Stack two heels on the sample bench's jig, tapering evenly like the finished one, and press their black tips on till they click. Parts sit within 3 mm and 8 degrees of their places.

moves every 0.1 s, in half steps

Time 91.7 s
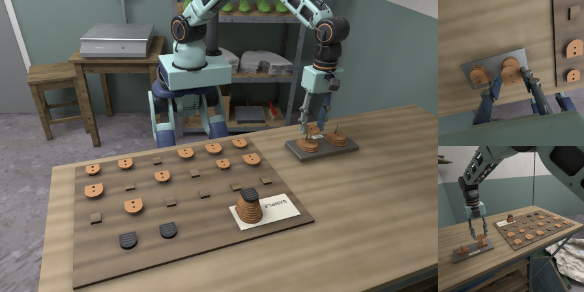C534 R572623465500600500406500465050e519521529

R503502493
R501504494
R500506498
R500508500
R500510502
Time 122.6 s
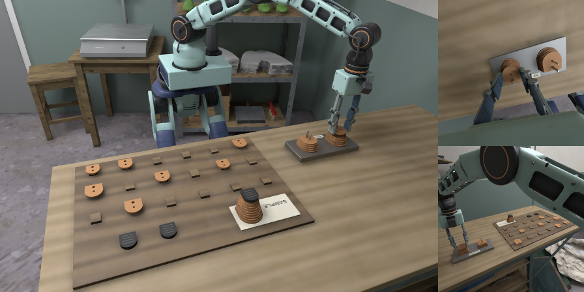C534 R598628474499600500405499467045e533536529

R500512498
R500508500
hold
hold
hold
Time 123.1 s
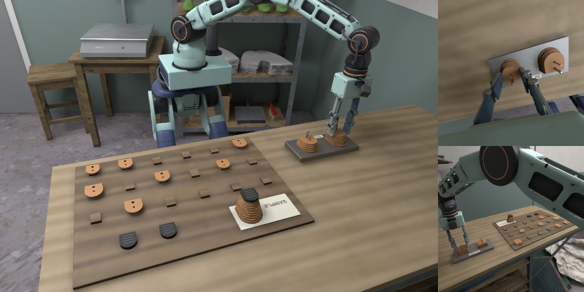C534 R598630474500600500405500467045e533536529

R500500498500500500516
hold
hold
hold
R500492502
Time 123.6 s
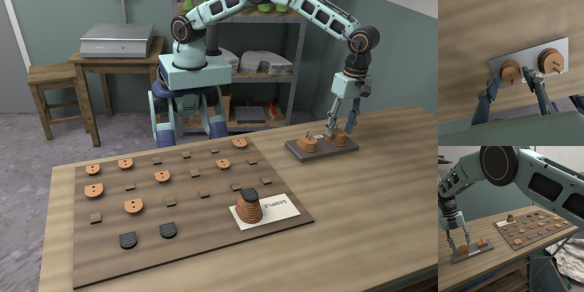C534 R598630474500600500405500467061e533536529

R500476502
R487458496
R466444489
R440452477
R416476468
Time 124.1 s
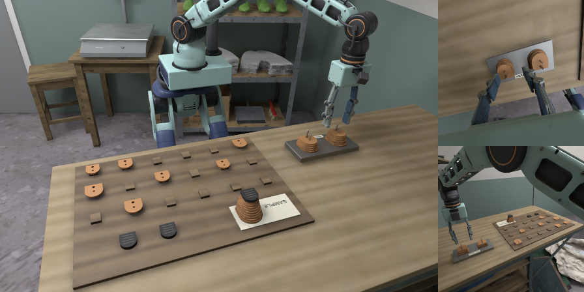C534 R591620471500600500405500467061e528528530

R401496462498500500500
R397498461
R397498463498500500500
R399500460498500500500
R397500459498500500500
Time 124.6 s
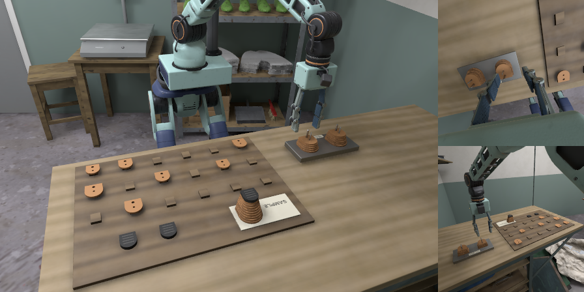C534 R563619461500600498406500467061e513516529

R399498460498500500500e459478498
R395500461498500500500
R399500462498500500500
R397500461498500500500
R399500462498500500500
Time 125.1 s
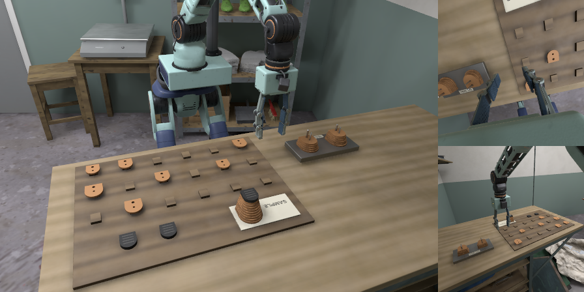C534 R538619452501600496406500467061e501511527

R397498463498500500500
R399498460498500500500
R399500460498500500500
R399500462496500501500
R397500461
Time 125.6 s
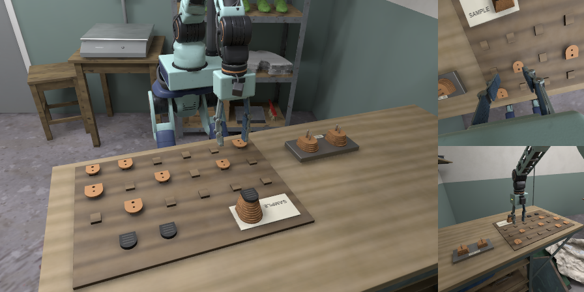C534 R507619440502600494406500467061e490510523

R399498460498500500500
R397500461498500500500
R397500463
R397500461496500501500
R399498458496500499500
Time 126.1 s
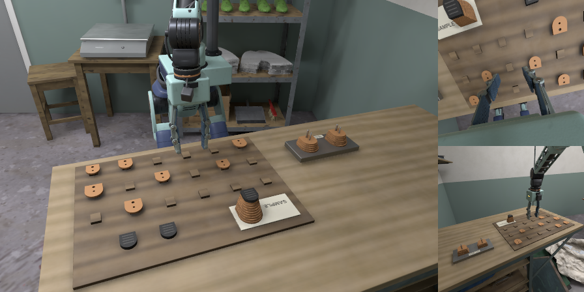C534 R479618430502600492406499467061e478513516

R399500460
R397500461498500500500
R399500462496500501500
R397498463496500501500
R397500461496500501500
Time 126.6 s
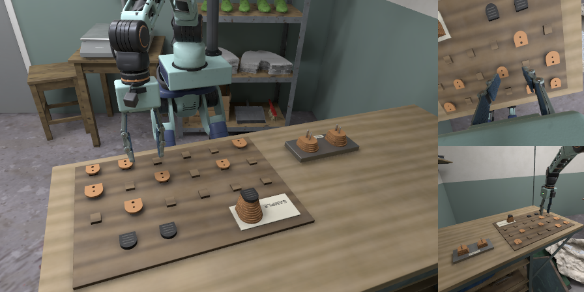C534 R453618421503599490406500467061e465520509

R399502460
R401508462496500499500
R404518464
R416532468
R440548475
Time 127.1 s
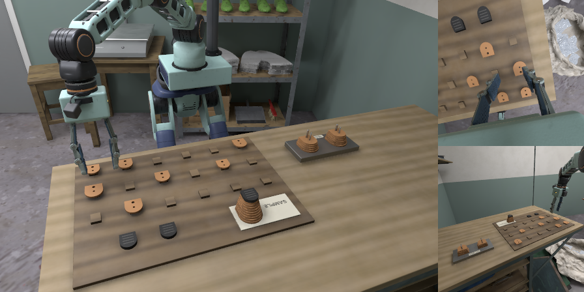C534 R424622410504599489406500466061e450536500

R465548485
R483536494
R496520499
R500510500
hold
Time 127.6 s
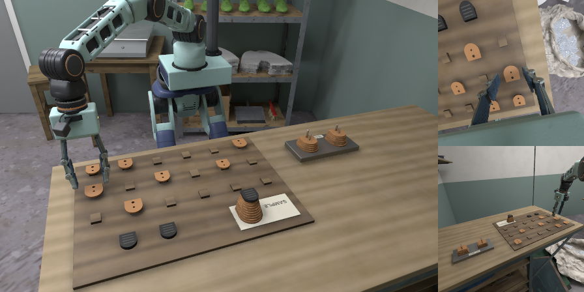C534 R420631408504599488406500466061e447543498

hold
hold
hold
R500514500
R502526500498498500500
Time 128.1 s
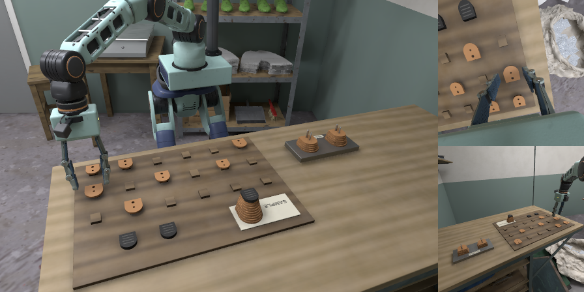C534 R420632408504599488406500466061e447543498

R502532500
R500526500
R500518500
R500510500
hold
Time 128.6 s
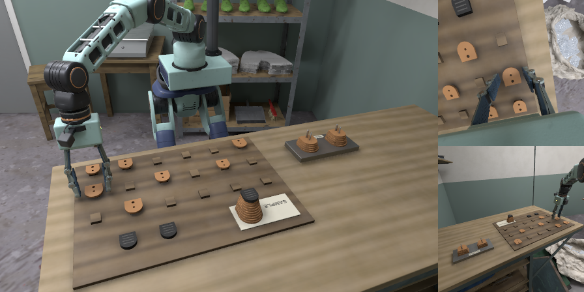C534 R420638408504599487406499466061e447544497

hold
hold
R500500500500500500476
hold
hold
hold
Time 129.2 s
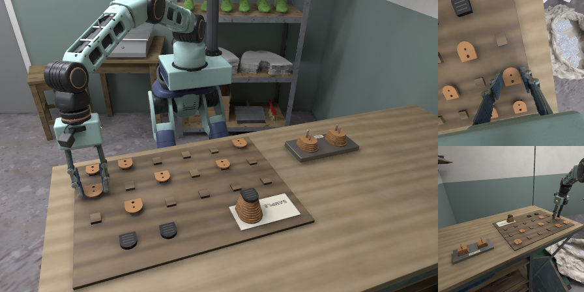C534 R420638408504599487406499466046e447544497

hold
hold
R500498500500500500491
R500486500
R500466500
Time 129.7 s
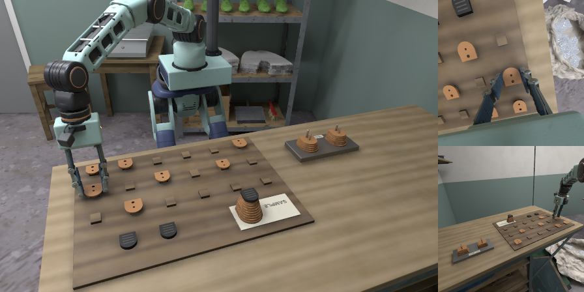C534 R420637408504599487406499466045e447544497

R507440503
R519422507
R547428517
R573448530502500500500
R590472535
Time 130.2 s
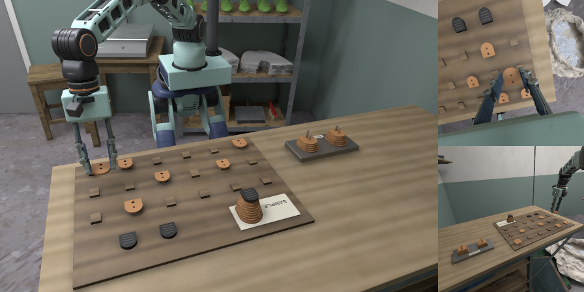C534 R429620412504599487406499466045e453530503

R599490538
R603500537e559450530
R603500537
R599500538
R601500540
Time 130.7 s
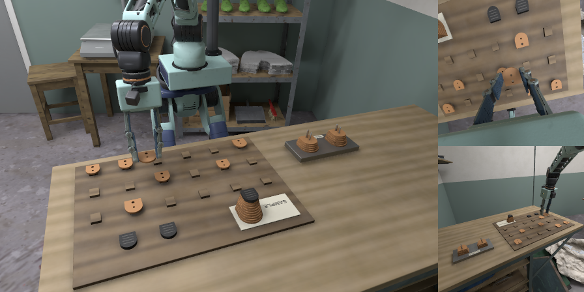C534 R456619422504599487406499466045e468516512

R603500539
R601500538
R599500538
R601500538
R603500537
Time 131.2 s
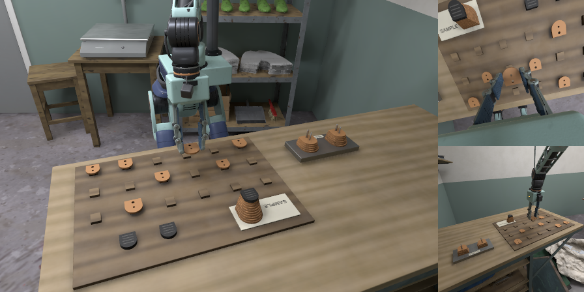C534 R484619432504599487406499466045e480509520

R601500538502500498500
R599500540
R599500540502500500500
R601500538
R603502537
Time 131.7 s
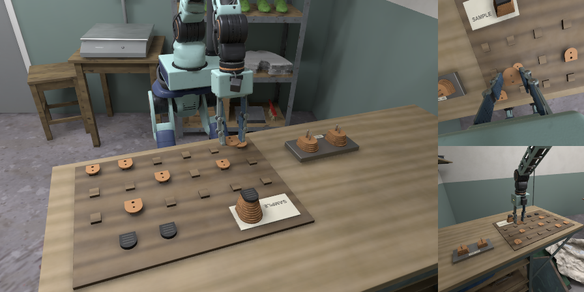C534 R512619442504599488406499466045e490507527

R601502538
R599500538
R601500540
R601500538
R601500538
